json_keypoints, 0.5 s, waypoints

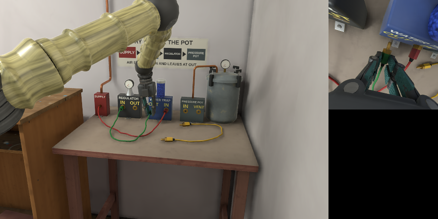R 893 -207 69, 9 -10 -99, 23 -97 12, 19. Base. Camera -255 -746 487, 88 36 -31, 38 -93 2
{"arm": {"points": [881.8, -194.3, 188.3, 888.6, -187.7, 67.1, 897.5, -225.3, 71.8]}, "base": [0.0, 0.0, 0.000]}

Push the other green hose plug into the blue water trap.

{"arm": {"points": [888.1, -194.1, 189.2, 897.2, -196.7, 69.1, 901.8, -216.0, 71.6]}, "base": [0.1, 0.0, 0.000]}
